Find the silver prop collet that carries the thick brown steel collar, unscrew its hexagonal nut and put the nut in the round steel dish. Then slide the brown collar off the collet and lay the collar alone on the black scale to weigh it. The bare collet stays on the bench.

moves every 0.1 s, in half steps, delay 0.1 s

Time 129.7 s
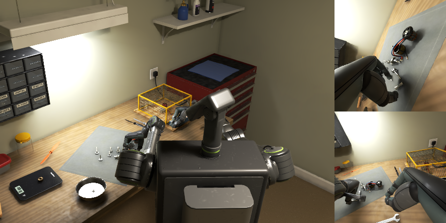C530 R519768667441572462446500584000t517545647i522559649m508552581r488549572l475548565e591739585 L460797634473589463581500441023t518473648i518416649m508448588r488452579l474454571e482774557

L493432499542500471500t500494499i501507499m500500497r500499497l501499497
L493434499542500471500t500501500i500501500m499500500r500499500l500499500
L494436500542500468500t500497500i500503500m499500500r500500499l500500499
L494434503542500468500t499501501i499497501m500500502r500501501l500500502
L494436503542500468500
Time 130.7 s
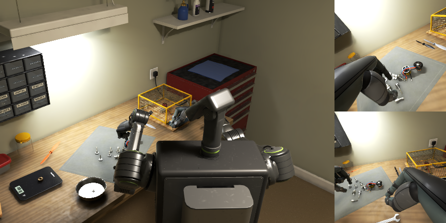C530 R519768667441572462446500584000t517545647i522559649m508552581r488549572l475548565e591738585 L459776638509599513581500441019t518470648i518418650m508448588r488452579l474453571e462778551

hold
hold
hold
L501498499499516501500t500497500i500506499
L500500500500532503500t500495500
L497504500500546503500
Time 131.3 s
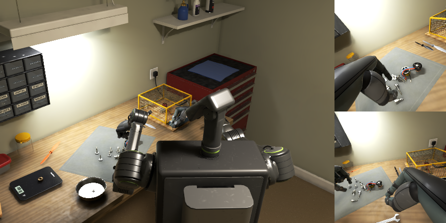C530 R519768667441572462446500584000t517545647i522559649m508552581r488549572l475548565e591738585 L459775638510599514579500439016t518469648i518421649m508448588r488452579l475453571e460778551

L494508500500550503500t500501500i500501500
L493510502500552503500t500497499i500504499m500500499r500500499l500500498
L493514502500554503500t500499500i500500501m499500500r499500500l500501500
L492516503500554503500t500501500i500499500r500500501
L490520505500554503500t500497499i500504499m500500499r500500499l501500499
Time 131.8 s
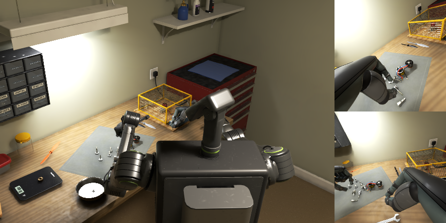C530 R519768667441572462446500584000t517545647i522559649m508552581r488549572l475548565e591738585 L458778639511599509555501416011t518465647i518424649m507449588r488452578l474454571e451779547

L490522505500554503500t500500501i500501500m500500501r501500500l501500500
L490526505500554503500t500500501m500500501
L487528505500554503500t500496499i500504499m500500498r500499498l500500499
L487528505500554503500t500499500i500499500m500499500r499500500l500499500
L487530505500554503500
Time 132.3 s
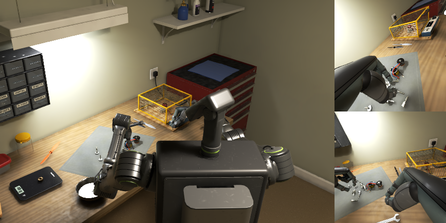C530 R519768667441572462446500584000t517545647i522559649m508552581r488549572l475548565e591738585 L456783640511599504522502403007t518463647i518427649m507449587r489452577l475454570e440778543

L489530506500556503500l500500501
L490532505499556501500
L489532506499554501500
L490532505501554501500
L492534503501552501500
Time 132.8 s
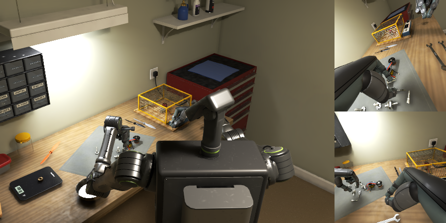C530 R518768667442572462446500584000t517545647i522559649m508552581r488549572l475548565e591738585 L454788641510599499490501401011t518464648i519424649m507448588r488452578l474453571e432775542

L493538502501548501500
L494540503500542503500
L496532502500528503500
L499518501500516500500
hold
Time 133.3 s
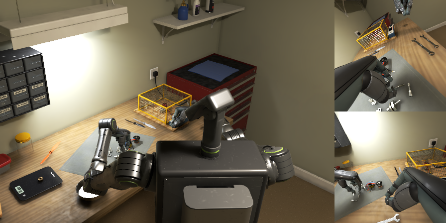C530 R518768667442572462446500584000t517545647i522559649m508552581r488549572l475548565e591739585 L452796642508600496459500409011t518464648i519424649m507448588r488452578l474453571e429773542

hold
hold
hold
L503510497t500498500i500501500
L503522497t500496499i500503499
L503532497t500493498i500507498m500501497r500499497l501500497
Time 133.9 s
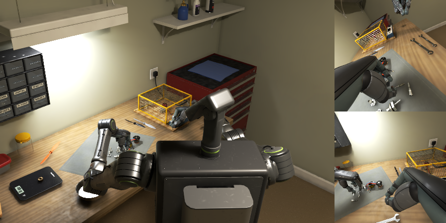C530 R519768667442572462446500584000t517545647i522559649m508552581r488549572l475548565e591739585 L452798642508600496458500409009t518463648i519424649m507448588r488452578l474453571e429772542

L503534497t500501500i499499500m500501500r501500500l501500500
L503528497t500498500i500501500m500500499r501500500l501500500
L503524497t500496499i500503499m500500497r500499497l500499498
L503516497r500500496l500500497
L503510497t500503501i500497501m500500502r500500502l500500502
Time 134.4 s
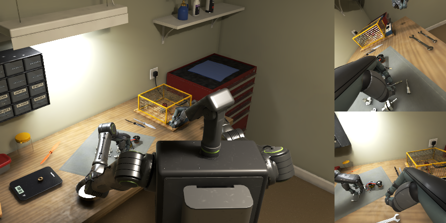C530 R519768667442572462446500584000t517545647i522559649m508552581r488549572l475548565e591739585 L452804642508600496458500409001t518458647i519430648m508448585r488452575l475453568e431775541

Lt500503501i499496501l500501503
Lt500498500i500501500m500499500r499499500l501500500
L501498499t500503501i500499501m500500501r499500501l500500501
Ll500500501
Lt500504501
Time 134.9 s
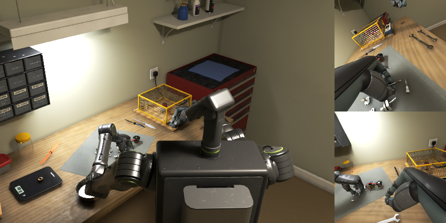C530 R519768667442572462446500584000t517545647i522559649m508552581r488549572l475548565e591738585 L452805642508600496458500409004t518460648i519427649m508448587r488452578l475453570e431775540

hold
hold
Lt500501500
Li499500500
Lt500501500
Lt500498500i500502500
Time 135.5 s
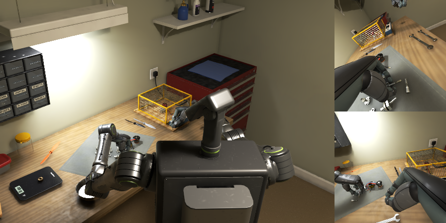C530 R519768667442572462446500584000t517545647i522559649m508552581r488549572l475548565e591738585 L452805642508600496458500409007t518462648i518427649m508448588r488452579l474454571e431775541

Lt500495500i501505500
Lt500495500i501505500
Lt500495500i501506500
Lt500495500i501506500
Lt500495500i501507500
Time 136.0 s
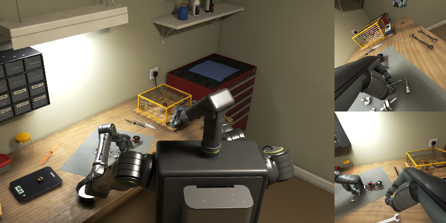C530 R519768667442572462446500584000t517545647i522559649m508552581r488549572l475548565e591738585 L452805642508600496458500409000t518457648i519431650m508448588r488452579l474454571e431775541

Lt500495500i501508499
Lt500496499i501508498l501500499
Lt500490497i501512496m500500497r500500497l501500497
Lm500500496
Lt501490497m500500496r500500496l501500497
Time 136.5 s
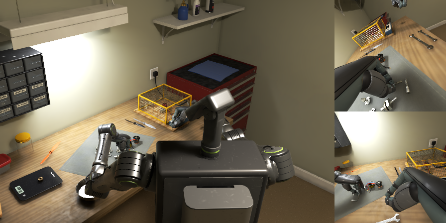C530 R519768667442572462446500584000t517545647i522559649m508552581r488549572l475548565e591738585 L452805642508600496458500409000t518455649i519436650m508448586r488452577l475453569e431775541

Lm500500496r500500497l501499497
Lm500500496r500500497l501499497
Lm500500496r500499497l500499497
Lm500500496r500499497l500500497
hold
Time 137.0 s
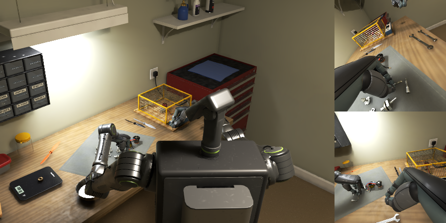C530 R519768667442572462446500584000t517545647i522559649m508552581r488549572l475548565e591738585 L452805642508600496458500409000t518455649i519436650m508448580r488452572l475452565e431775541

Lm500499498r500499498l500499498
hold
L503496497
L503494497501498501500r500498499
L504492498501486501500
L504494498500472500500
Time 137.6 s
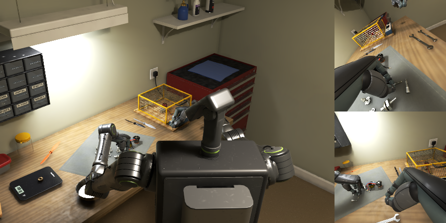C530 R518768667442572462446500584000t517545647i522559649m508552581r488549572l475548565e591738585 L452805642508600496458500409000t518455649i519436650m508447577r488450569l474451562e431775540

L506494500500460500500
L506496500500454500500
L507496498501452501500
L507498498501452501500
L507498498501452501500
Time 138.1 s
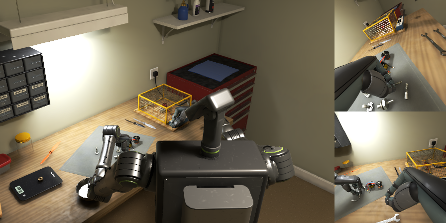C530 R519768667442572462446500584000t517545647i522559649m508552581r488549572l475548565e591738585 L452804642509600499483500401000t518455649i519436650m508447577r488449569l474451562e434779538

L506496500500454500500
L508496500500454500500
L507496498499454501500
L508498500499452501500
L507498498499452501500
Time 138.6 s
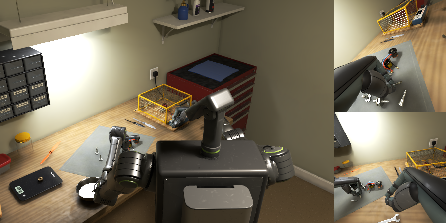C530 R519768667442572462446500584000t517545647i522559649m508552581r488549572l475548565e591738585 L453804642509600502514500401000t518455649i519436650m508447577r488449569l474451562e441783537

L508498500500452503500
L508496500500452503500
L508496500501454501500
L508496500500454500500
L507498498500454500500
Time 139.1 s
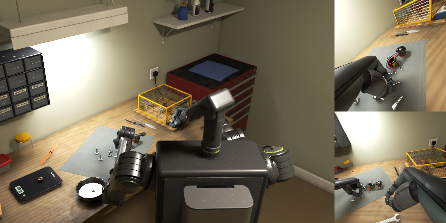C530 R519768667442572462446500584000t517545647i522559649m508552581r488549572l475548565e591738585 L454804643508600504544500410000t518455649i519436650m508447577r488449569l474451562e450785538

L506498500499456501500
L506500500499468501500
L506502500
hold
hold
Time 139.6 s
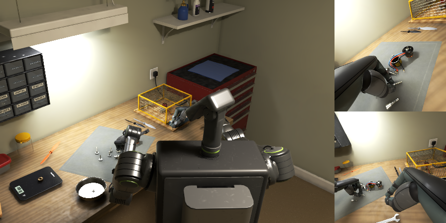C530 R519768667441572462446500584000t517545647i522559649m508552581r488549572l475548565e591738585 L455804643507600505563500422000t518455649i519436650m508447577r488449569l474451562e457786540

hold
hold
hold
Lt500493498i501507498
Lt500498499i500502499
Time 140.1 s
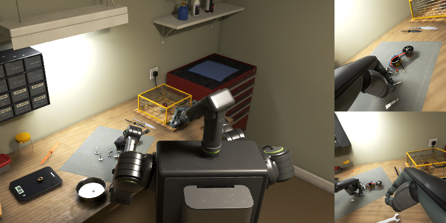C530 R519768667441572462446500584000t517545647i522559649m508552581r488549572l475548565e591738585 L455805643507600505563500423000t517455649i519436650m508447577r488449569l474451562e458786541

Lt500501500i500499500
hold
Lt501501500
Li500499500
Lt500503500i499496500
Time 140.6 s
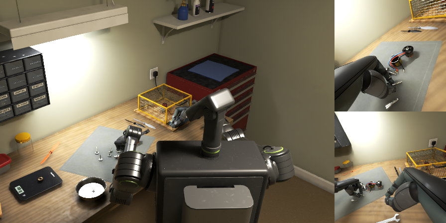C530 R519768667441572462446500584000t517545647i522559649m508552581r488549572l475548565e591738585 L455805643507600505563500422000t517457649i519434650m508447577r488449569l474451562e458786541

Lt500506499i499492499m500500502r500501502l500501502
Lt501508499i499489498m500499505
Lt500503499m500499505r500503505l501502506
Li499498500m500501507r500502505
Lt500498500i500502501r500502504l501501504
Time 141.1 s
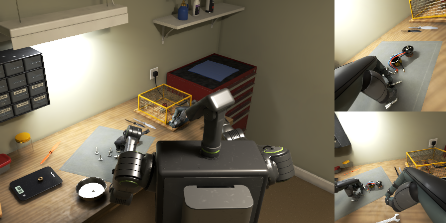C530 R519768667441572462446500584000t517545647i522559649m508552581r488549572l475548565e591738585 L455805643507600505563500422010t518463648i518424648m508446582r488452573l475453567e458786541

Lm500501505r500500502l500500502
Lr500500503l500500502
Li500501500
Lr500500502
L501492499
L501472499
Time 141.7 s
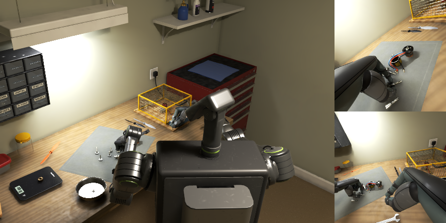C530 R519768667441572462446500584000t517545647i522559649m508552581r488549572l475548565e591738585 L455805643507600505563500422007t518462648i518426649m508448588r489452578l475454570e458786541

L501448499
L500428500
L500420503
L500418506
L500418508
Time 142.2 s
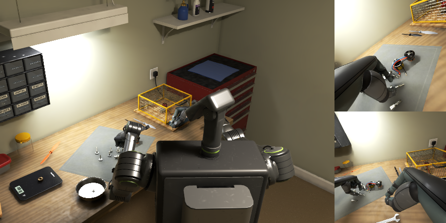C530 R519768667441572462446500584000t517545647i522559649m508552581r488549572l475548565e591738585 L455796643507600506563500422007t518462648i518427649m508448588r489452578l475454570e457783544

L502418510
L501418514
L499418518
L501424520
L502444515
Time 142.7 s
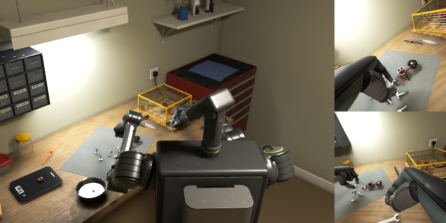C530 R519768667441572462446500584000t517545647i522559649m508552581r488549572l475548565e591738585 L455782646507600505563500423007t518462648i518427649m508448588r489452578l475454570e454776552

hold
hold
hold
hold
hold
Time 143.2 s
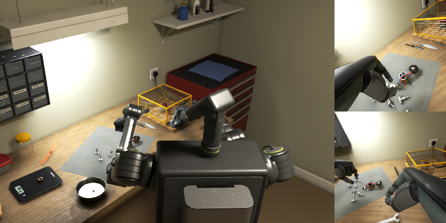C530 R519768667441572462446500584000t517545647i522559649m508552581r488549572l475548565e591739585 L455775648507600505563500422007t518462648i518427649m508448588r489452578l475454570e453771556

Rt500503499i500504501 Lt500503500i499498500
Rt500496500i500511502m500500502r500500501l500500502 Lt500506500i499494500
Rt500484501i498526504m500500505r500500502l501499503 Lt500509500i500491500
Rt500479500i497528502m499500507r500501504l501498504 Lt500510500i500489500
Rt500484500i497519499r500501504 Lt500508500i500492500
Rt500493500i498509497r500500502l500500502
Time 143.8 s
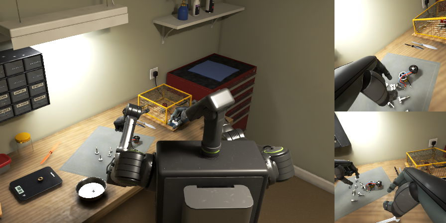C530 R519768667441572462446500584021t517528648i520582653m507551587r488549576l475546569e591739585 L455775648507600505563500422023t518472648i518416649m508448589r489452578l475454570e453771556

Ri499504498r500499502
Rt500501500i499502499l500501501
hold
Rt500502500
hold
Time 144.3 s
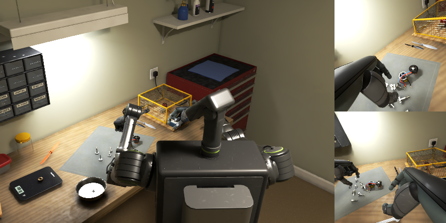C530 R519768667441572462446500584027t517525648i518587649m507552589r488548578l474547571e591739585 L455775648507600505563500422027t518475648i518413649m508448589r489452578l475454570e453771556

hold
hold
hold
hold
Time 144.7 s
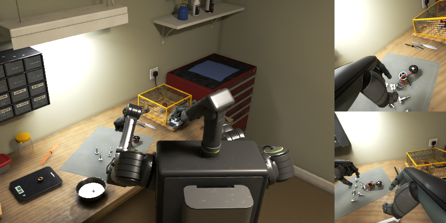C530 R519768667441572462446500584026t517526648i518587649m507552589r488548578l474547571e591739585 L455775648507600505563500422027t518475648i518413649m508448589r489452578l475454570e453771556

Rt500501500
done
